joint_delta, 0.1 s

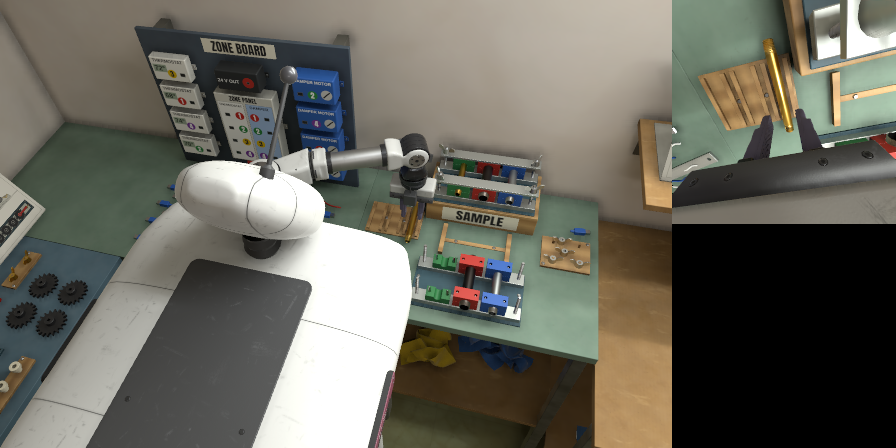R joints -40 92 88 108 88 92 111, 705 -120 921, 0 0 -100, 0 -100 0, 32. Torso joints 639. Base. Camera -246 -286 2034, 60 24 -76, 29 -95 -8

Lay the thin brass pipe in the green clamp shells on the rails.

R502494508495508494506500
